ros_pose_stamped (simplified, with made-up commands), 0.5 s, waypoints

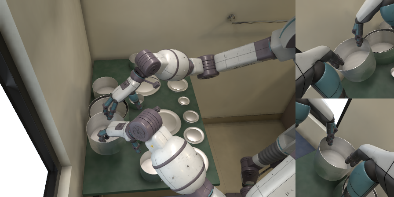R 776 4 240, 1 4 -100, 89 45 2, 119, tips 21 -14 152, 30 130 154, 6 131 154. L 761 173 239, 1 -5 -100, -96 29 -2, 119, tips 21 14 152, 30 -130 154, 6 -131 154. Base. Camera 603 768 1141, 6 -69 -72, -100 -9 0
right_pose: {position: {x: 0.7755, y: 0.0039, z: 0.2404}, orientation: {x: -0.524, y: -0.851, z: -0.018, w: 0.008}}
right_gripper: {position: 0.1190}
right_thumb: {thumb_x: 0.0214, thumb_y: -0.0137, thumb_z: 0.1519}
right_index: {index_x: 0.0299, index_y: 0.1296, index_z: 0.1536}
right_middle: {middle_x: 0.0063, middle_y: 0.1307, middle_z: 0.1544}
left_pose: {position: {x: 0.7612, y: 0.1735, z: 0.2394}, orientation: {x: 0.594, y: -0.804, z: 0.020, w: 0.011}}
left_gripper: {position: 0.1190}
left_thumb: {thumb_x: 0.0214, thumb_y: 0.0137, thumb_z: 0.1519}
left_index: {index_x: 0.0299, index_y: -0.1296, index_z: 0.1536}
left_middle: {middle_x: 0.0060, middle_y: -0.1307, middle_z: 0.1545}
base: {forward: 0.0000, left: 0.0000, turn_left: 0.000}

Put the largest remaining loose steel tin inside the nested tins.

right_pose: {position: {x: 0.7773, y: -0.0015, z: 0.2421}, orientation: {x: -0.538, y: -0.843, z: -0.016, w: 0.006}}
right_thumb: {thumb_x: 0.0212, thumb_y: -0.0135, thumb_z: 0.1519}
right_index: {index_x: 0.0300, index_y: 0.1295, index_z: 0.1536}
right_middle: {middle_x: 0.0001, middle_y: 0.1244, middle_z: 0.1549}
left_pose: {position: {x: 0.7621, y: 0.1768, z: 0.2421}, orientation: {x: 0.607, y: -0.795, z: 0.020, w: 0.010}}
left_thumb: {thumb_x: 0.0213, thumb_y: 0.0135, thumb_z: 0.1519}
left_middle: {middle_x: 0.0002, middle_y: -0.1249, middle_z: 0.1542}
base: {forward: 0.0000, left: -0.0001, turn_left: 0.000}
